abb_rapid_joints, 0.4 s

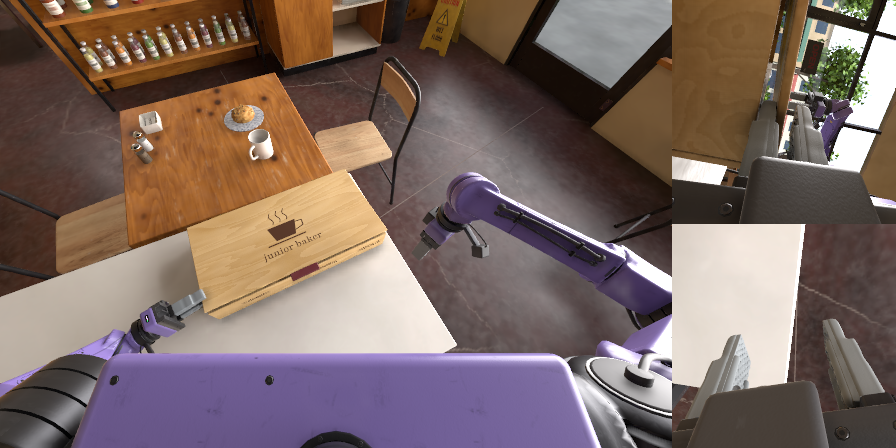R joints 41 66 122 121 -75 -101 42, 399 -234 164, -5 13 -99, 63 -76 -13, 60. L joints 133 111 -14 89 36 -82 -42, 287 349 95, 59 -81 -2, 5 2 100, 14. Torso joints 838. Base. Head 0 60. Camera 117 0 777, 50 0 -87, 0 -100 0
T_ROB_R: MoveAbsJ [41.2,65.6,121.7,121.0,-74.7,-101.1,41.6], vmax, fine, tool0;
T_ROB_R: g_MoveTo 59.9;
T_ROB_L: MoveAbsJ [133.2,111.0,-14.5,89.0,35.7,-81.7,-41.7], vmax, fine, tool0;
T_ROB_L: g_MoveTo 13.6;
Set_torso [837.8];
Set_base [0.0,0.0,0.0];
Set_head [0.0,60.3];

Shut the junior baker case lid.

T_ROB_R: MoveAbsJ [41.2,65.6,121.7,121.1,-74.7,-101.1,41.6], vmax, fine, tool0;
T_ROB_L: MoveAbsJ [132.7,111.2,-14.0,86.6,36.7,-85.2,-40.3], vmax, fine, tool0;
T_ROB_L: g_MoveTo 13.1;
Set_head [0.0,60.1];
